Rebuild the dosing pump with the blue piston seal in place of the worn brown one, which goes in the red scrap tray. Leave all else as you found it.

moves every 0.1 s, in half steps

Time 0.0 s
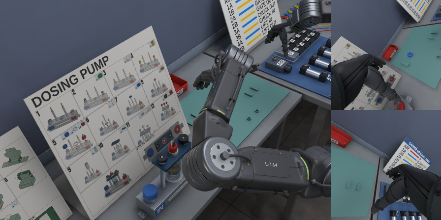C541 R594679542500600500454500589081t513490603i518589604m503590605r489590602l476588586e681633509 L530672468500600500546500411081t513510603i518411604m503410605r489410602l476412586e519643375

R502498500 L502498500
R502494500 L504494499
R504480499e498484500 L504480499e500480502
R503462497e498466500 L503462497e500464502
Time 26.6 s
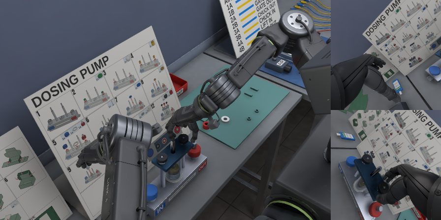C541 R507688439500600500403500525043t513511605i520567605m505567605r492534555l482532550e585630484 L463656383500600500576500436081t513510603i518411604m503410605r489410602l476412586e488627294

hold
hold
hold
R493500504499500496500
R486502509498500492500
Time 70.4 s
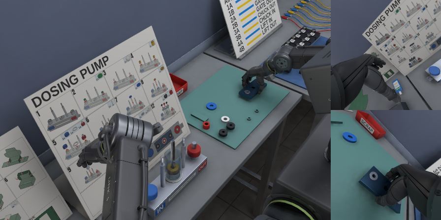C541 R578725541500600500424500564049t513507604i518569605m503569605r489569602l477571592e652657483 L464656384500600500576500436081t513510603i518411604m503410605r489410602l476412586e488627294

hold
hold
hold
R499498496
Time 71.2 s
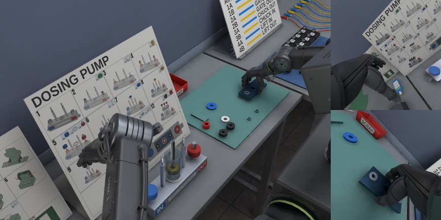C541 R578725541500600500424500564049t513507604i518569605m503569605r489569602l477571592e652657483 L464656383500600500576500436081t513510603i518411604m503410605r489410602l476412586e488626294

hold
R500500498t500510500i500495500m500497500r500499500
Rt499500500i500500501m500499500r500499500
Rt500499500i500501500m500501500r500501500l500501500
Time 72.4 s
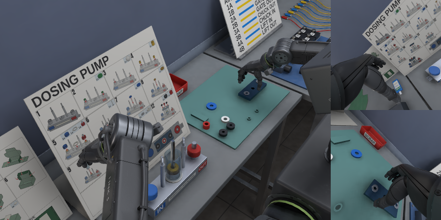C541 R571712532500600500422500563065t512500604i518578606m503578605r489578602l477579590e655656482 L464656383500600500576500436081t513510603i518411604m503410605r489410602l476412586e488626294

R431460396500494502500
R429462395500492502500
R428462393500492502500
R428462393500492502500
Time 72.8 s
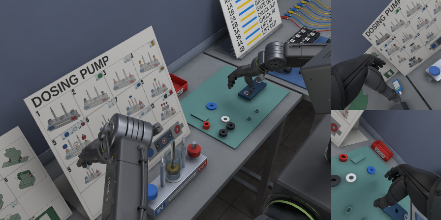C541 R561706517499600501420499560065t512500604i518578606m503578605r489579602l477579590e652654484 L464656383500600500577500436081t513510603i518411604m503410605r489410602l476412586e488626294

R430462392500494502500
R431464394500492500500
R431462394498492500500
R429462395498492500500
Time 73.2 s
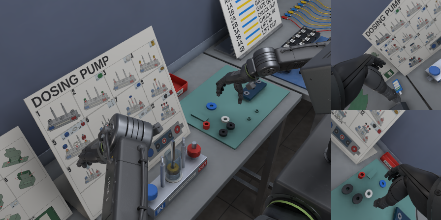C541 R547699497499600501417498556065t512500604i518578606m503578605r489579602l477579590e642650488 L464656383500600500577500436081t513510603i518411604m503410605r489410602l476412586e488626294

R428462393498494502500e413458525
R430464392500494502500e400454519
R431464394500494502500e397450514
R431462394500492502500e391452507
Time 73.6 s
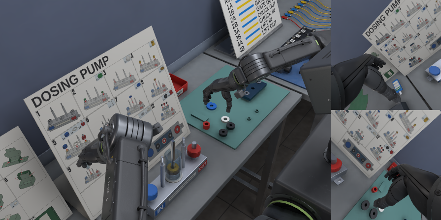C541 R534693479498600501416498554065t512500604i518578606m503578605r489579602l477579590e626643492 L464656383500600500577500436081t513510603i518411604m503410605r489410602l476412586e488626294

R431462394500492502500e385452498
R430462392500492502500e383450490
R431462394500492502500e382436474
R431462394e384430463
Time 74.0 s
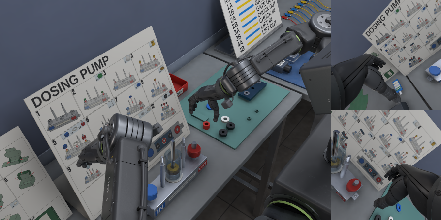C541 R522687461498600502413497550065t512500604i518578606m503578605r489579602l477579590e606634491 L463656383500600500577500436081t513510603i518411604m503410605r489410602l476412586e488627294

R431462394498494502500e388420446
R431462394498492502500e393430439
R433462396500492502500e400440435
R436464403500492502500e411444429
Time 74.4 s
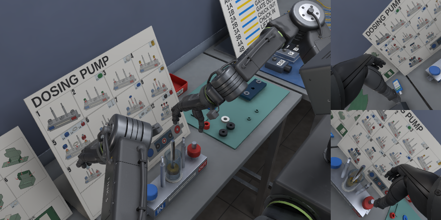C541 R509681443497600502411497546065t512500604i518578606m503578605r489579602l477579590e587621481 L463656383500600500577500436081t513510603i518411604m503410605r489410602l476412586e488627294

R445470414e424452430
R458486435e444470447
R474502456498498502500e460490468
R489508478
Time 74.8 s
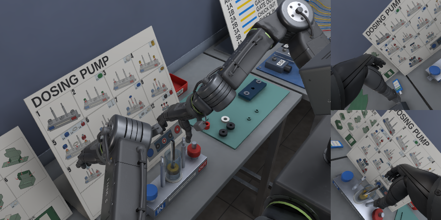C541 R500678430497600502410496544065t512500604i518578606m503578605r489579602l477579590e576615471 L463656383500600500577500436081t513510603i518411604m503410605r489410602l476412586e488627294

hold
R502500498500498500500
hold
hold
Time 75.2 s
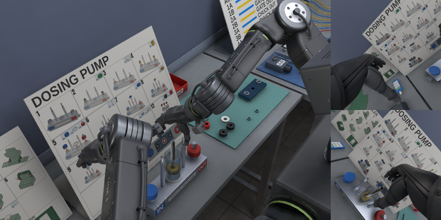C541 R500678429496600502410496543065t512500604i518578606m503578605r489579602l477579590e575615471 L463656383500600500576500436081t513510603i518411604m503410605r489410602l476412586e488627294

hold
Ri500501500l500501500
Rt500498500i501504500m501502500r500494500l500500501
Rt500494500i501508500m501506500r500477494l501484503
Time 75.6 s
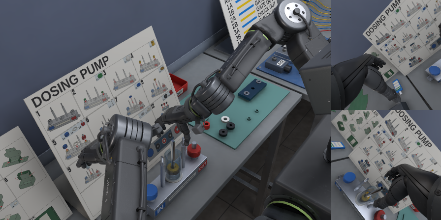C541 R500678429497600502410496543068t512499604i518580606m503579605r489576602l477580590e575615471 L463656383500600500576500436081t513510603i518411604m503410605r489410602l476412586e488627294

Rt500491499i502509499m502510500r501460475l505461494
Rt500491499i502507499m502510500r502462458l506454472
Ri501503499r502478461l503470457
Rr501494477l500491467
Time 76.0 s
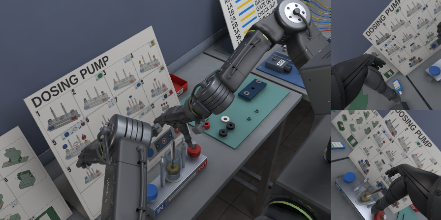C541 R500678429497600502410496543081t512489603i520588605m505589605r491534560l482531559e575615471 L463656383500600500576500436081t513510603i518411604m503410605r489410602l476412586e488627294

Rm500501500r500499495l499502484
Rr500500498
R502504502t500505501i500492501m500494500l501501497
R504514501t500511501i500487501m500489500
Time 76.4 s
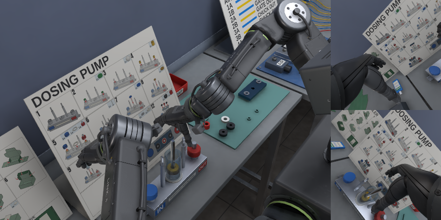C541 R500679429496600502410496543081t512492604i520584605m505587605r491534556l482533550e575615471 L463656383500600500576500436081t513510603i518411604m503410605r489410602l476412586e488627294

R504524501t500514501i500487500m500488500
R504528501t500513501i500489500m500488500r500500499
R502526502t500512500i500495500m500488500
R504524501t500505500i500494500m500495500
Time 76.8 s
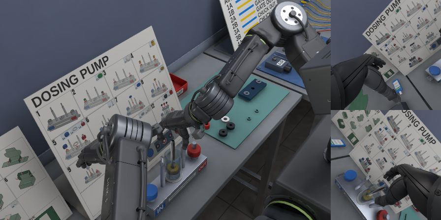C541 R500683430497600501410496543052t512507605i520572605m505572605r492534556l482533550e574617471 L463656383500600500576500436081t513510603i518411604m503410605r489410602l476412586e488627294

R504518501t500504500m500495500
Rt501506500
Rt502524496i499489499m500488497r500501498l500500499
Rt500503500i500498500m500498500r500501500l500499500
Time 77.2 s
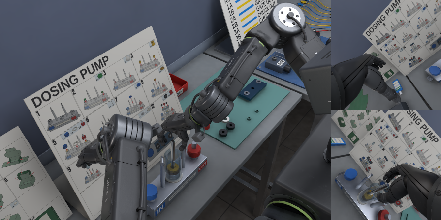C541 R500685430497600502410496543031t513521604i519564605m505564604r492534555l482533549e573618472 L463656383500600500576500436081t513510603i518411604m503410605r489410602l476412586e488627294

Rt500496500i500501500
Rr500500501l500500501
hold
hold
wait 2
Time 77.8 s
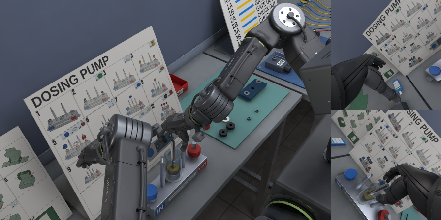C541 R500685430497600502410496543043t513511604i520568605m505567605r492534555l482533550e573618472 L463656383500600500576500436081t513510603i518411604m503410605r489410602l476412586e488627294

R504500501
R505500503
hold
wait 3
R502500500t500506500i500495500m500495500
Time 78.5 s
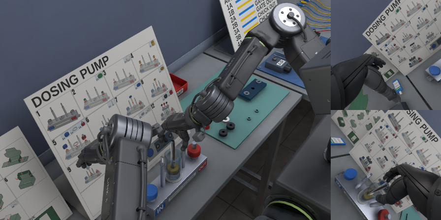C541 R500685430497600502410496543043t513511604i520568605m505567605r492534555l482533550e573619472 L463656383500600500576500436081t513510603i518411604m503410605r489410602l476412586e488627294

R502502500
Rm500495500
R502502500t500504500i500495500m500495500
Rt500504500m500495500
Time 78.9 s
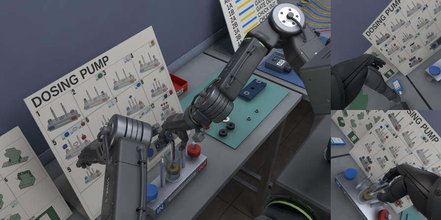C541 R500686430497600502410496543032t513517604i520562605m505562605r492534555l482533550e573619472 L463656383500600500576500436081t513510603i518411604m503410605r489410602l476412586e488627294

Ri500496500m500495500
Rt500504500i500496500m500495500
Rt500504500i500496500m500495500
Rt499504500i500496500m500495500
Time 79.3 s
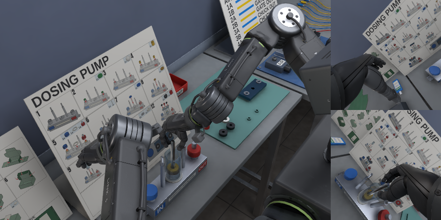C541 R500686430497600502410496543022t513521605i520557605m505555605r492534555l482533550e573619472 L463656383500600500576500436081t513510603i518411604m503410605r489410602l476412586e488627294

Rt499505500i500496500m500494500
Rt500504500i500496500m500494500
Rt500505500i500496500m500494500
Rt500505500i500495500m500499500
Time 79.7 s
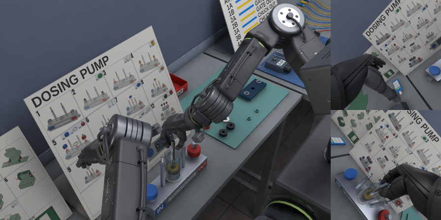C541 R500686430497600502410496543012t513526605i520552605m505549606r492534555l482533550e573619472 L463656383500600500576500436081t513510603i518411604m503410605r489410602l476412586e488627294

Rt500505500i500495500
Rt500505500i500495500
Ri500495500m500500499
Rt500504498i500498499m500496498
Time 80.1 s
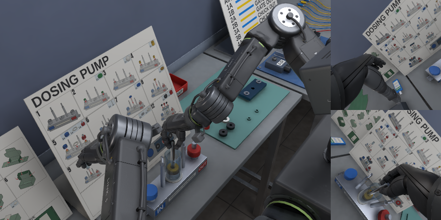C541 R500686430497600502410496543006t512530605i520548606m505550606r492534555l482533550e573619472 L463656383500600500576500436081t513510603i518411604m503410605r489410602l476412586e488627294

Rt501508497i499497498m499493497r500500498l500500498
Rt502512495i499496497m499491496
Rm499493497r500500497l501500498
Rt501511496l501501498
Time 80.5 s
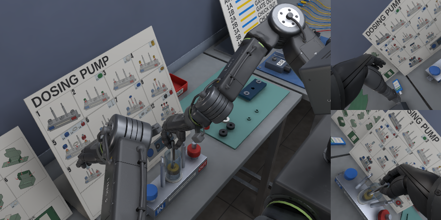C541 R500686430497600502410496543004t513532604i520547604m505548605r492534553l482533548e573619472 L463656383500600500576500436081t513510603i518411604m503410605r489410602l476412586e488627294

Rr500500498
Ri499495499r500500498l500500498
hold
Rr500500498l500500498
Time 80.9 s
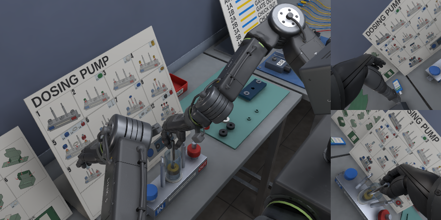C541 R500686430497600502410496543003t513532604i520547605m504548605r492534551l482533546e573619472 L463656383500600500576500436081t513510603i518411604m503410605r489410602l476412586e488627294

hold
R504494501t499510496r500500498l500501498
R504488501
R504474499r500501498l500501498
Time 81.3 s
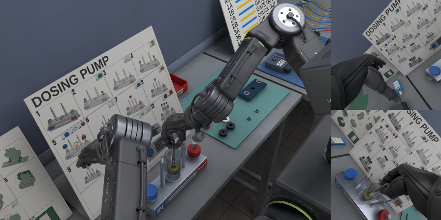C541 R500685430497600501410496543003t513532604i520547605m504548605r492534549l482534544e573619472 L463656383500600500576500436081t513510603i518411604m503410605r489410602l476412586e488627294

R502460500
R502440500e519472492
R504422499
R504402499r500501499
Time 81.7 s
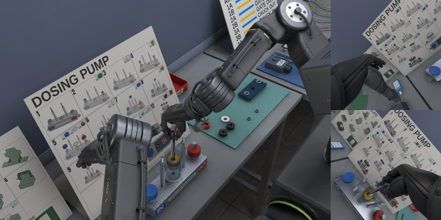C541 R500675430496600502410496543003t513532604i520547605m504548605r492535548l482535543e576615471 L463656383500600500576500436081t513510603i518411604m503410605r489410602l476412586e488627294

R504390501e535450482
R506386509500502500500e542444477
R508386521e545448480
R512400538500506500500e552456485
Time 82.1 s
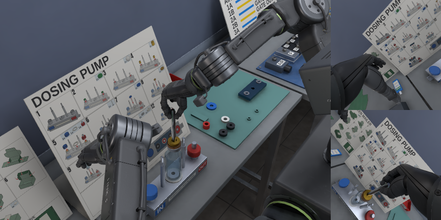C541 R500657432497600502410496544003t513532604i520547605m504548605r492536547l482535543e582606468 L463656383500600500576500436081t513510603i518411604m503410605r489410602l476412586e488627294

R516416556500508500500e553468497
R523442579500510500500e554486513
R527464599500512500500e553504530
R530488614500514502500e553520540
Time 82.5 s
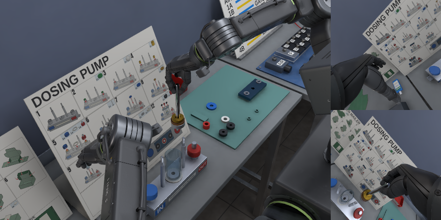C541 R504647445497600501413496549003t513532604i520547605m504549605r492536547l482535543e592603469 L463656383500600500576500436081t513510603i518411604m503410605r489410602l476412586e488626294

R532508622500516502500e552530544
R532522624502516500500e550536545
R534532624502516500500e546538543
R534540622502516500500e543540540
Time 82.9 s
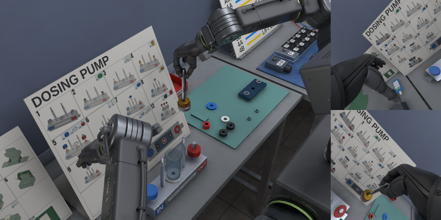C541 R509651467497600502418496557003t513532604i520547605m504549605r492536547l482535543e601608477 L463656383500600500576500436081t513510603i518411604m503410605r489410602l476412586e488627294

R533546618500516500500e541544538
R531554616500516500500e536546535
R530560612500516500500e532554536
R529568608502514500500
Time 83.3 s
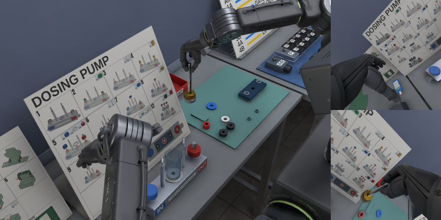C541 R514661487497600502424496565003t513532604i520547605m504549605r492536547l482535543e608616483 L463656383500600500576500436081t513510603i518411604m503410605r489410602l476412586e488627294

R528572604502514500500
R528576602502514500500
R527578600502514500500
R526580595502512500500
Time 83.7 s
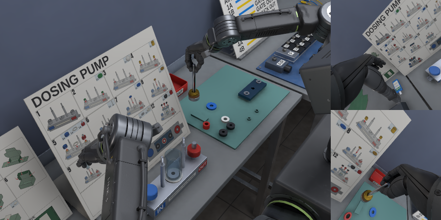C541 R518675504498600502429497570003t513532604i520547605m504549605r492536547l482535543e612626488 L464656383500600500576500436081t513510603i518411604m503410605r489410602l476412586e488627294

R525578587500512502500e509538514
R521576571500510502500
R516572558500508502500
R513564542502506500500
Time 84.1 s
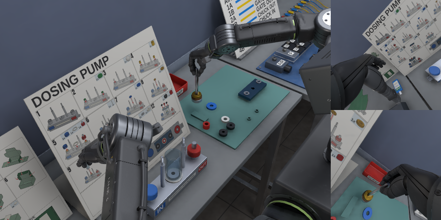C541 R522688517497600502433496574003t513532604i520547605m504549605r492536547l482535543e614632491 L464656383500600500576500436081t513510603i518411604m503410605r489410602l476412586e488627294

R508558529t499510497i498495498m501494498e499542513
R505546515e498538511
R506536507e495526507
R504522501
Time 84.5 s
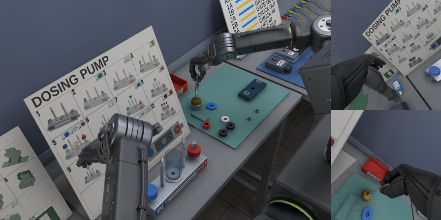C541 R522696520498600503434496575004t512531604i519546605m506549606r492536547l482535543e614638492 L464656384500600500576500436081t513510603i518411604m503410605r489410602l476412586e488627294

R502512500
R502504498
hold
hold
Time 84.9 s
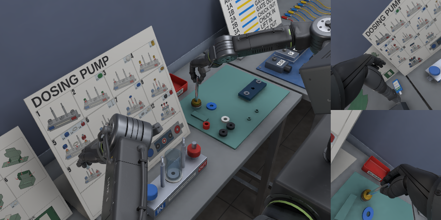C541 R522698520498600503434496575004t511531604i519546605m506549606r492536547l482535543e613639492 L464656383500600500576500436081t513510603i518411604m503410605r489410602l476412586e488627294

hold
hold
Rt501511496i500496498m499493497
R502496498
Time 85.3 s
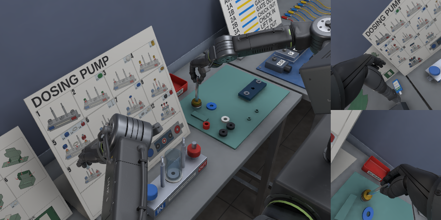C541 R522698520497600503434496575004t511531604i519546605m506549606r492536547l482535543e613639492 L464656383500600500576500436081t513510603i518411604m503410605r489410602l476412586e488627294

R501496496
hold
hold
hold
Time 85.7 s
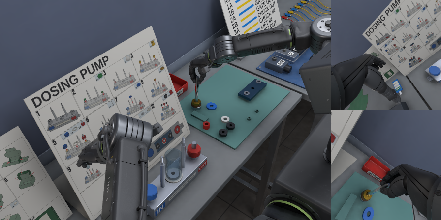C541 R522698520497600503434496575003t512531604i520546604m505549606r492536547l482535543e613639492 L464656383500600500576500436081t513510603i518411604m503410605r489410602l476412586e488627294

R502500498t501508497i499497499m500494497
Rt500503499i500499500m500498499
Rt500499500i500501500m500501500
Rt500499500i500501500m500502500
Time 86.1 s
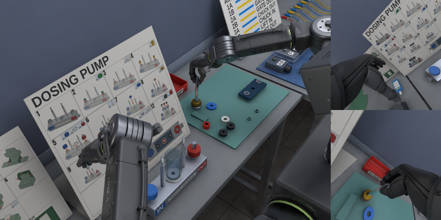C541 R522698520497600503434496575006t512530604i520547605m505550606r492536547l482535543e613639492 L464656383500600500576500436081t513510603i518411604m503410605r489410602l476412586e488627294

R502502500497500505500t500498500i500502500m500502500
R504504501491500508500t500498500i500503500m500503500
R507510505485500515500t500494500i500507500m500506500r500499501l500500501
R509516506477500519500t500488500i500512501m500510500r500498503l501498502
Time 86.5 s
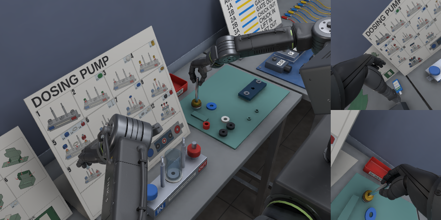C541 R523699520492600498434496575015t512526604i520552605m505554606r492535548l482535543e615640493 L463656383500600500576500436081t513510603i518411604m503410605r489410602l476412586e488627294

R512520508472500524500t501481499i500517501m500514499r500499505l500498504
R514522507471500527500t501482500i500518501m500516500r500499504l500499503
R514522507469500529500t501488500i500512500l500500502
R512526508471500529500t500495500m500506500r500500502l500500501
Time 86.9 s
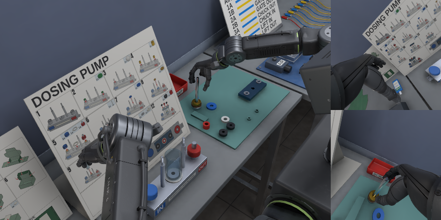C541 R524703521477595481434499575051t513507604i520570606m505571606r492534552l482533547e621646493 L464656383500600500576500436081t513510603i518411604m503410605r489410602l476412586e488627294

R510546508476500523500l500500501
R507566505483500518500r500500502l500500501
R507570503490500510500l500500501e493528504
R504558499r500500502l501500503e490518502
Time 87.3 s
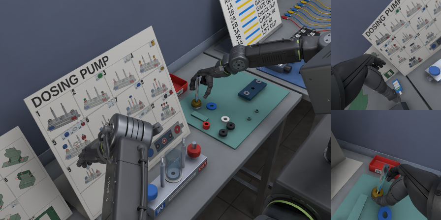C541 R525713521468590471434500575052t512507604i520571605m505571606r492534554l482533548e623652494 L464656383500600500577500436081t513510603i518411604m503410605r489410602l476412586e488627294

R502534498
hold
R502502498
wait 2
Ri499501500
Rt500496501i498506501m499490497
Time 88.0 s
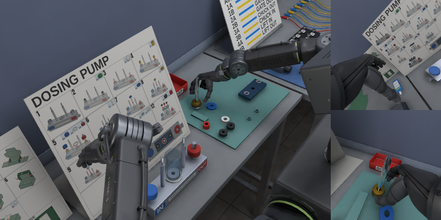C541 R525716521467590471434500575052t512507604i520571605m505571606r492534555l483533550e622653494 L464656383500600500576500436081t513510603i518411604m503410605r489410602l476412586e488627294

Rt500490500i496512500m499474484
Rt500485500i494515499m500468468
Rt500487499i494512498m501476464
Rt500491499
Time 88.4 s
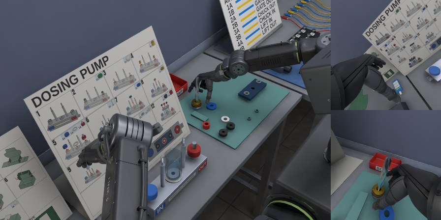C541 R525716521467590471434500575057t512493604i514587605m505539576r492534555l483533550e622653494 L464656383500600500576500436081t513510603i518411604m503410605r489410602l476412586e488627294

hold
Ri500501500m500499495
Rm500500496
R499502496t500508501i500495501
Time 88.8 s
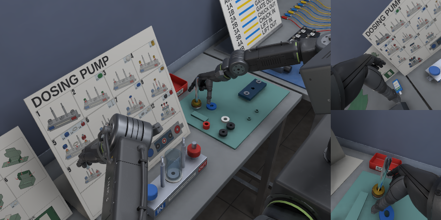C541 R525716521467590471434500575060t512490603i513588604m505537564r492534555l483533550e622653494 L464656383500600500576500436081t513510603i518411604m503410605r489410602l476412586e488627294

R494508489t500514501i500489501
R491516486t500514501i500487501
R491524488t500510502i500489502l500500499
R496524493t500501500i500499500l500499500
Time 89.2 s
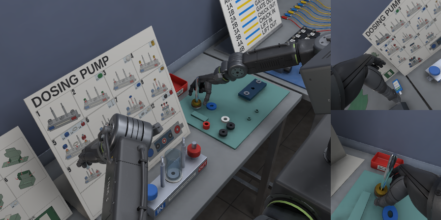C541 R523719520467590471434500575040t513504605i513575606m505537562r492534555l482533550e621653494 L464656383500600500576500436081t513510603i518411604m503410605r489410602l476412586e488627294

R499516496t500504500i500497500
Rt502526496i502476497m500500498r500500499l500500499
Rt504546486i505456487m500500497r500500497l500500498
Rt500498500i500502500m500500501r499500500l500501500
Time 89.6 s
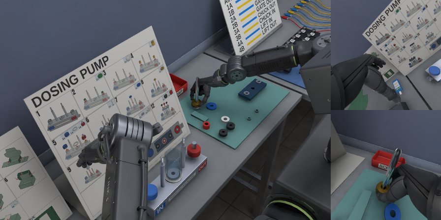C541 R523721519467590471434500575016t514520604i513560605m505537561r492534554l482533549e620654494 L464656383500600500576500436081t513510603i518411604m503410605r489410602l476412586e488627294

Rt499489500i500510500m500500502r500500501l500500501
Rt499481500i501517500m500500502r500500502
Rt499487500i500511500
Rt500494500i500505500
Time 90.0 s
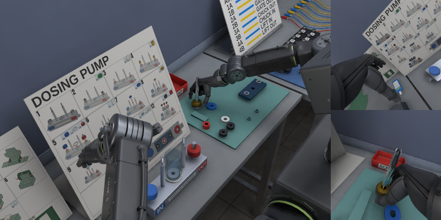C541 R523721519467590471434500575038t513505604i513575605m505537562r492534555l482533550e620654494 L464656383500600500576500436081t513510603i518411604m503410605r489410602l476412586e488627294

Rt500501500i500499500
Ri500499500
R502500500t500506500i500495500
R502502500t500505500i500495500
hold
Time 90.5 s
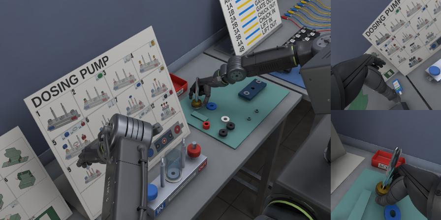C541 R523721520467590471434500575032t513509604i513570605m505537562r492534555l482533550e620654494 L464656383500600500576500436081t513510603i518411604m503410605r489410602l476412586e488627294

Rt500504500i500495500
Rt500504500i500495500
Rt500504500i500495500
Rt500504500i500495500
